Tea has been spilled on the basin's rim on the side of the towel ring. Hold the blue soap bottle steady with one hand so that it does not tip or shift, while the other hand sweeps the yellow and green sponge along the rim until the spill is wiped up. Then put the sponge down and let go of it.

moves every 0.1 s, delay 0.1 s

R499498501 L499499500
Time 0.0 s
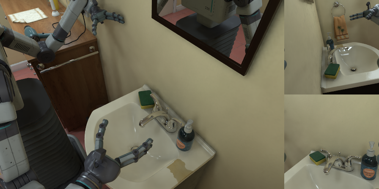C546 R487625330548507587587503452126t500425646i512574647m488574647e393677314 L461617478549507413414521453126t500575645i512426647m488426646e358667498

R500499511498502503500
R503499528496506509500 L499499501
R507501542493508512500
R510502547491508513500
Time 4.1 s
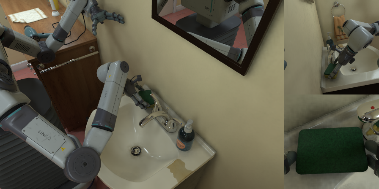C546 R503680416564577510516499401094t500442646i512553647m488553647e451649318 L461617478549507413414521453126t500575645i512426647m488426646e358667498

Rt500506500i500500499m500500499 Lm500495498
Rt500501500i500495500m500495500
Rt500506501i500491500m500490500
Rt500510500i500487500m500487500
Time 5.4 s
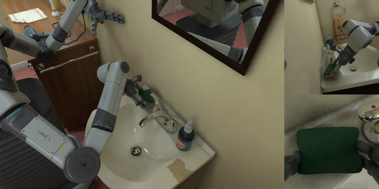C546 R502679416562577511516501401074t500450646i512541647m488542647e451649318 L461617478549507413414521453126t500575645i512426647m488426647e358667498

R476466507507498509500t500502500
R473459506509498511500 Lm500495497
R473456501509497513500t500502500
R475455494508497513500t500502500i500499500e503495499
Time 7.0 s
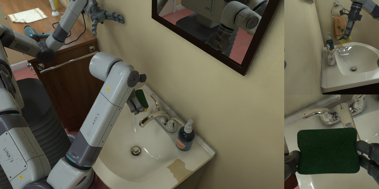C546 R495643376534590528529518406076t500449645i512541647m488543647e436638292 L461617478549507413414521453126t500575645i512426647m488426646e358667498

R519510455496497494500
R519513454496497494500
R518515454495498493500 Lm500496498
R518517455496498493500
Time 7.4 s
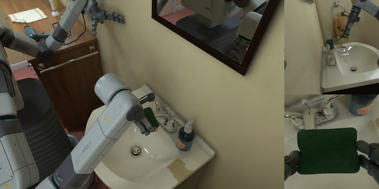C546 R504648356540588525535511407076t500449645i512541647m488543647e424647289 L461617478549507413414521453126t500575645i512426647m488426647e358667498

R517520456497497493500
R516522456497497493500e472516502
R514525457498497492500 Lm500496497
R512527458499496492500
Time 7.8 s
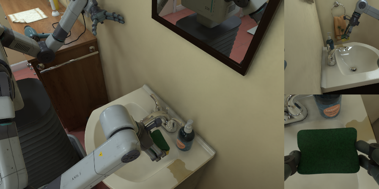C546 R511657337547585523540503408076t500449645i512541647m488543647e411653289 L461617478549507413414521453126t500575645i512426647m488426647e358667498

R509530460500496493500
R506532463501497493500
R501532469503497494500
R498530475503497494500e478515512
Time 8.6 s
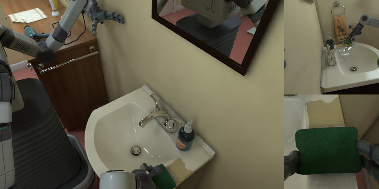C546 R515680315557576530547500412077t500448645i512542647m488543647e392664295 L461617478549507413414521453126t500575645i512426647m488426647e358667498

hold
hold
R499498500t500503500m500498500
R499497500t500499501i500504501m500503501
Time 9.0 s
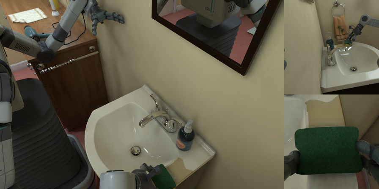C546 R514680315557576530547500412077t500448645i512542647m488543647e392664295 L461617478549507413414521453126t500575645i512426647m488426647e358667498

Rt500491501i500515501m500514501
Rt500487501i500521500m500520500
Rt500489500i500520499m500519499
Rt500492499i500511498m500512498
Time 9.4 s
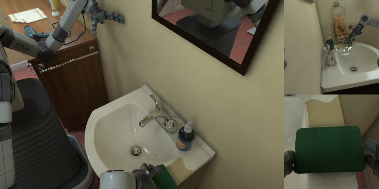C546 R515680315557577530547500412103t500438646i512558648m488558648e392664295 L461617478549507413414521453126t500575645i512426647m488426647e358667498

Rt500497499i500504499m500505499
Rm500501500
hold
R499496501
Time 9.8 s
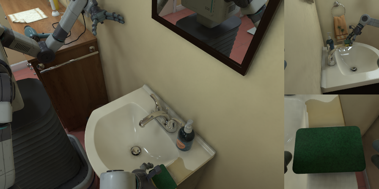C546 R515680315557577530547500412114t500434645i512565647m488566647e392664295 L461617478549507413414521453126t500575645i512426647m488426647e358667498

R500486501502498498500
R501475501503495497500t500501500
R502466503504493495500
R504463507505492494500e513498500
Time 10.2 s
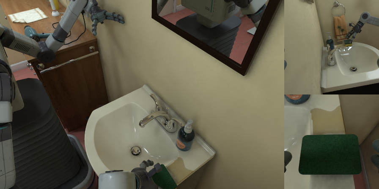C546 R515673316558574535551501414114t500434645i512565647m488565647e393663294 L461617478549507413414521453126t500575645i512426647m488426647e358667498

R508467515506490493500e517501504
R513473523507489491500
R517482531507488491500
R518489535507489491500
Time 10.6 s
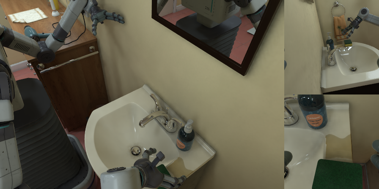C546 R520660323559563550564501423114t500434645i512565647m488565647e399663295 L461617478549507413414521453126t500575645i512426647m488426647e358667498

R518492536507489491500
R517493534507490492500
R511495522505493495500e515506512
hold
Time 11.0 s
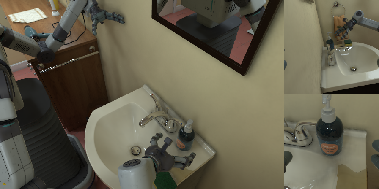C546 R528657338557551564575500434114t500434645i512565647m488565647e408665299 L461617478549507413414521453126t500575645i512426647m488426647e358667498

hold
hold
R507506510t500503500i500497500m500498500
R515514521t500505500i500495500m500496500
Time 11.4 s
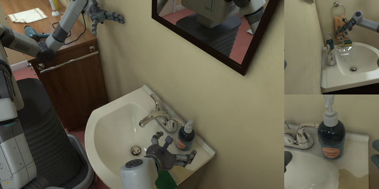C546 R529658339557550566576500434114t500434645i512565647m488565647e410666301 L461617478549507413414521453126t500575645i512426647m488426647e358667498

R519517525i500495500m500496500
R519516524t500503500i500495500m500496500
R516514521t500502500i500495500m500496500
R513511518t500502500i500495500m500496500e512503512
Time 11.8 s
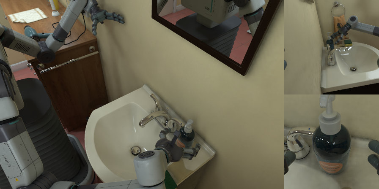C546 R538665349556550566576500435103t500439645i512559646m488561647e415667304 L461617478549507413414521453126t500575645i512426647m488426647e358667498

R509508513t500502500i500495500m500496500
R506505509t500503500i500494500m500496500
R502501505t500503500i500494500m500496500
Rt500503500i500494500m500496500
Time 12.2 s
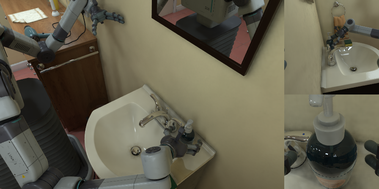C546 R542669354556550566576500435095t500442645i512553646m488556647e419668308 L461617478549507413414521453126t500575645i512426647m488426647e358667498

Rt500504500i500494500m500496500
Rt500504500i500494500m500496500
Rt500504500i500495500m500495500
Rt500504500i500495500m500495500
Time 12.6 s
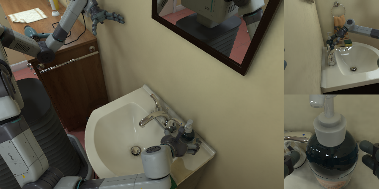C546 R542669354557550566576500435087t500446645i512547646m488552647e419668308 L461617478549507413414521453126t500575645i512426647m488426647e358667498

Rt500504500i500495500m500495500
Rt500504500i500495500m500495500
Rt500504500i500495500m500495500
Rt500504500i500495500m500495500
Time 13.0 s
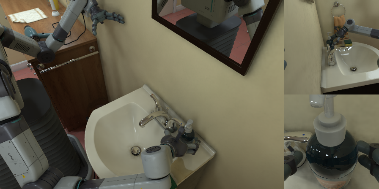C546 R542669354557550566576500435075t500451645i512541646m488546647e419668308 L461617478549507413414521453126t500575645i512426647m488426647e358667498

Rt500504500i500495500m500495500 Lm500495498
Rt500504500i500501500m500495500
Rt500505500i500501500m500495500
Rt500505500m500495500
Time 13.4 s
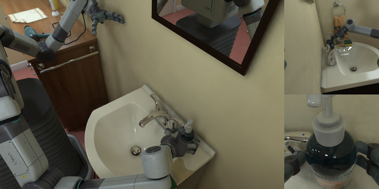C546 R542669354557550566576500435067t500455645i512539646m488540647e419668308 L461617478549507413414521453126t500575645i512426647m488426647e358667498

Rt500505500m500495500
Rt500505500m500500499
Rt500505500m500501500
Rt500502500i500498500m500498500
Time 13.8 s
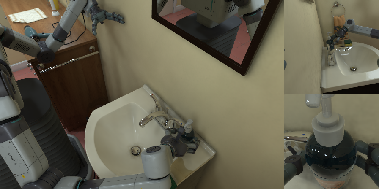C546 R542669354557550566576500435062t500460645i512540646m488539647e419668308 L461617478549507413414521453126t500575645i512426647m488426647e358667498

R499494499t500508499i500493499m500492499
R499488498t500514498i500488499m500487499
R499486498t500517497i500487499m500486498 Lm500496498
Rt500518497i500487499m500485498
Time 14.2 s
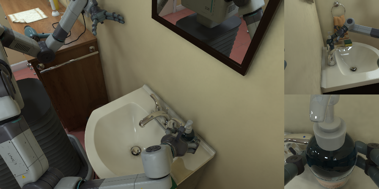C546 R542667354557550565576500435058t500462645i512537646m488537647e420667307 L461617478549507413414521453126t500575645i512426647m488426647e358667498

R498495500t500518496
R498496500
hold
hold
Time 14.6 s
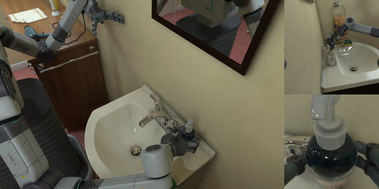C546 R542666354557550565576500434057t500463645i512537647m488537647e420667307 L461617478549507413414521453126t500575645i512426647m488426647e358667498

Lm500495498
hold
hold
R497487499
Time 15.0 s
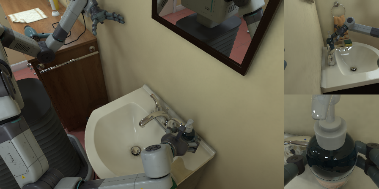C546 R542666354557550566576500435057t500463645i512537647m488537647e420667307 L461617478549507413414521453126t500575645i512426647m488426647e358667498

R495475497
R493464494e507491493
R491456493499500500500e509488491
R488451498e510486489
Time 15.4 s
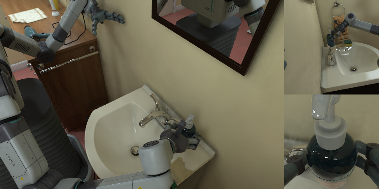C546 R540655352557550565576500434057t500463645i512537647m488537647e421664305 L461617478549507413414521453126t500575645i512426647m488426647e358667498

R483451505e509486489
R477461517500500501500e504492493
R472471529e501497497
R469483538e498501500
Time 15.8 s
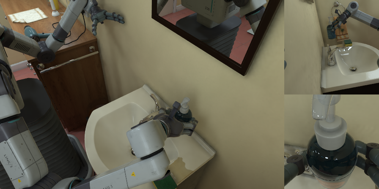C546 R532637356556551565575500434057t500463645i512537647m488537647e423660300 L461617478549507413414521453126t500575645i512426647m488426647e358667498

R468491541499500500500e496503502
R469496542e497504503
R469497542e499503503
R468498544500499501500e501503504
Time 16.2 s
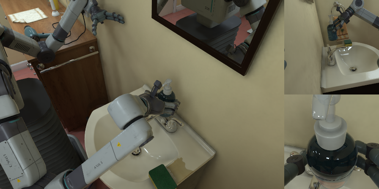C546 R520635374557552564575500434057t500463645i512537647m488537647e422661300 L461617478549507413414521453126t500575645i512426647m488426647e358667498

R469497543e505501504
R469497543e507500505
R468498543e510499506
R469497543499500500500e514498508
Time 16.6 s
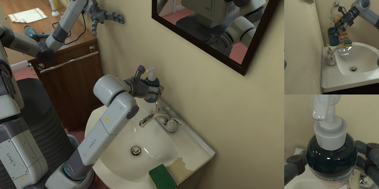C546 R509635391556553564575500434057t500463645i512537647m488537647e423662302 L461617478549507413414521453126t500575645i512426647m488426647e358667498

R470499542
R470504543
R473511541e512505516
R480523536e503510516
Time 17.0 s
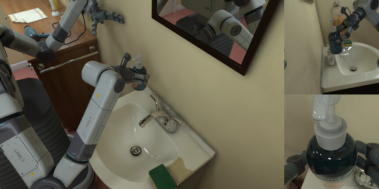C546 R497636409556553563575500434057t500463645i512537647m488537647e429661306 L461617478549507413414521453126t500575645i512426647m488426647e358667498

R488534529e493513512
R497541518e485512504
R503541508e482509499
R506538503e484507497
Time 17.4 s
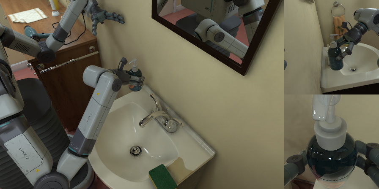C546 R493652423556553563575500434057t500463645i512537647m488537647e427666310 L461617478549507413414521453126t500575645i512426647m488426647e358667498

R505531502e488505498
R504525501e492503500
R503518501e494502501
R502511501e497502502
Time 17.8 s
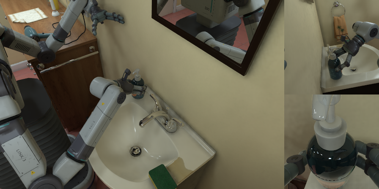C546 R495665423556553564575500434057t500463645i512537647m488537647e420668309 L461617478549507413414521453126t500575645i512426647m488426647e358667498

R500505501500500500500
R499501500
hold
hold
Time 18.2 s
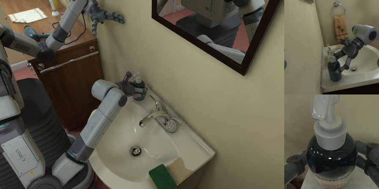C546 R496669424556553564575500434057t500463645i512537647m488537647e419669309 L461617478549507413414521453126t500575645i512426647m488426647e358667498

R498499499t500513498i500490498m500488498 Lt500497500i500503500m500500499
R498498499t500504500i500497500m500496500 Lt500491500i500509500m500508500
R498498499t500499500i500501500m500501500 Lt500488500i500512500m500512500
Rt500499500 L498498499t500489500i500511500m500512500
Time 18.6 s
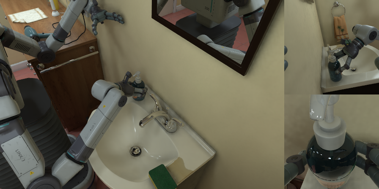C546 R496669423556553564575500434059t500462646i512537647m488538647e419668309 L461617478549507413414521453121t500569646i512432647m488430647e358667498

Rt500499500i500502500m500502500 L498498495502497502500t500492500i500510500m500511500
R497497499t500498500i500503500m500503500 L499499490503494505500t500494500i500504500m500504500
R493493493t500495500i500506500m500506500 L499499487504493506500t500497500i500499500m500499500
R488487487499500501500t500489500i500510500m500511500 L500500487504494506500t500499501i500504501m500505501
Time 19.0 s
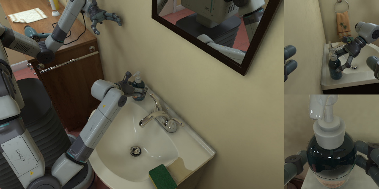C546 R495668423556553564575500434064t500459646i512540647m488540647e419668308 L461617475554512416416518449100t500559646i512442647m488442647e357668498

R486480481498501502500t500485500i500515500m500515500 L501501487504494506500t500503500i500502500m500502500
R486474476496501503500t500484500i500517500m500517500 L502502487504493506500t500499500i500499500m500499500
R488472468495502504500t500482500i500518500m500518500e502486485 L502502486504493507500t500490500i500506500m500506500
R491472461494503505500t500481499i500517499m500518499e498486483 L503503486504494507500t500498499i500501499m500501499
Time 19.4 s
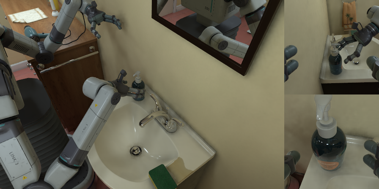C546 R490661415555557562575500434091t500445646i512554647m488554647e418664302 L462618470559521422419515443099t500560646i512443647m488443647e356668499

R496477455495504504500t500487500i500511500m500511500e492487482 L504504485504494507500t500496500i500503500m500503500
R501482453495504504500t500493500i500508499m500508499e487490483 L505505485504494506500t500504499i500498499m500498499
R505487451496504504500t500497500i500504500m500503500e483494487 L506507484504494507500i500498500m500498500
R508490452496505503500e481497490 L506507484503494507500
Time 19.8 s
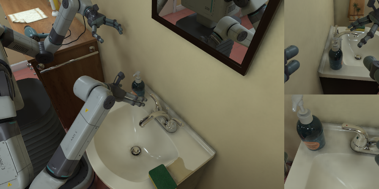C546 R489651394553565554571500430126t500427646i512571647m488572647e414659295 L465621463563533430424510436094t500556646i512445647m488445647e357668498

R510496452496505502500i500501500 L507510483503494507500t500501500
R512497451497505502500 L508510483503493507500
R513500452498505502500 L509511483503493507500
R513502453498505502500 L509513482503494507500
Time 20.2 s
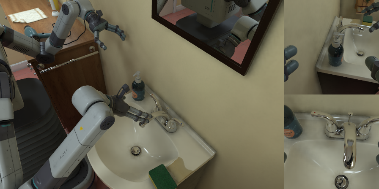C546 R493650373554569547566499425126t500426645i512573647m488573647e404658291 L469627456566544438430505429097t500557646i512444647m488444647e359667496

R514504453497506502500 L509514481503494507500
R515505453497506502500e490501499 L509515481503493507500
R515506454498505502500 L509516481503493506500
R515508453499505502500 L509517481502493506500
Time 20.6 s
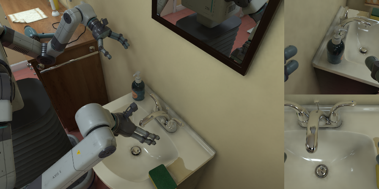C546 R499652355556572541560499420126t500426645i512573647m488573647e397659290 L473633449566552446435502424097t500557646i512444647m488444647e363666493

R514509454499506501500 L508515482502493506500
R513510455498506501500 L506515483503492505500
R513511455498505502500 L504514484503492505500
R512511456499505502500e499499499 L503513485503492505500
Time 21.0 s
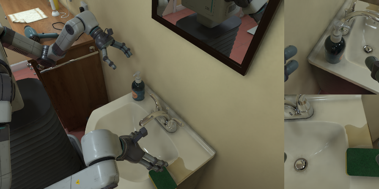C546 R506657332556575535553499415126t500426645i512573647m488573647e393658290 L477641440566561456445499416097t500557646i512444647m488444647e366666487

R510511459499506502500e499501500 L502512485503492504500
R507511466499505501500 L501510487503492504500
R504506479 L500506492
R500500494500501500500 L499500498501498500500
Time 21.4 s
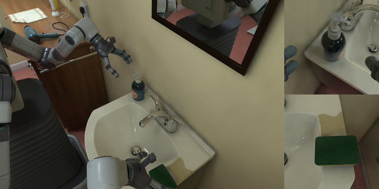C546 R510663315557576531547500412126t500426645i512573647m488573647e392658289 L478647434567567467455500411097t500557646i512444647m488444647e369667482

hold
L498498501500500500500
R500501501t500503500i500497500m500497500 L500501499t500496500i500502500m500503500
R505514503t500509500i500492500m500492500 L510512493t500494500i500505500m500505500
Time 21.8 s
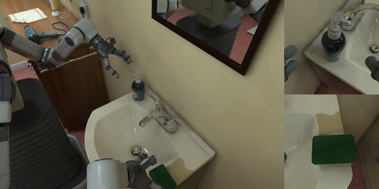C546 R510663315557576530547500412126t500426645i512573647m488573647e392658289 L478647434567567467456500410097t500557646i512444647m488444647e369667482

R511527505t500512500i500488500m500489500 L520524488
R511531505t500511500i500489500m500489500 L523527486i500505500m500505500
R509529505t500508500i500489500m500489500 L522525487i500505500m500505500
R505521505t500506500i500489500m500489500 L519520490t500499500i500505500m500505500
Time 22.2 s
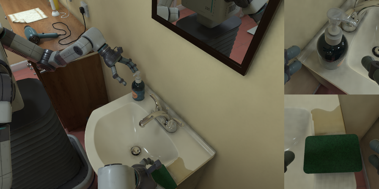C546 R515675316556577531547500412105t500439646i512560647m488561647e393660291 L487657429567567467456500410086t500552646i512449647m488449647e370667478

R503513504t500505500i500490500m500490500e502505506 L515516493t500498500m500503500
R501506502t500506500i500496500m500496500e503504504 L511512494t500497500
Rt500507500i500497500m500496500e502502502 L509509495t500499500m500502500
Rt500499500i500497500m500498500 L505505498t500495500i500505500m500505500
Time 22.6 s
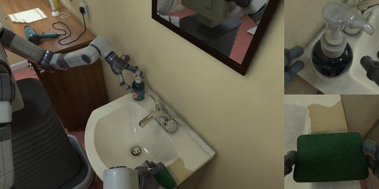C546 R516680318557576530547500412090t500445646i512551647m488552647e393662293 L493664426567567467456500410080t500550646i512453647m488453647e372666475

Rt500504501i500493500m500493500 Lt500501500i500501500m500501500
Rt500509501i500488500m500489500 L498499500t500499500i500499500m500499500
Rt500512500i500488500m500488500
Rt500511500i500489500m500489500
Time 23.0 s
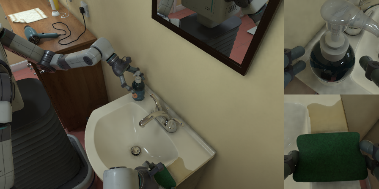C546 R516680317557576530547500412084t500446646i512547647m488548647e393662293 L494665425567567467456500410077t500549646i512455647m488455647e373665474

hold
Rt500505500i500495500m500494500 L498497501
Rt500504500
Rt500503500
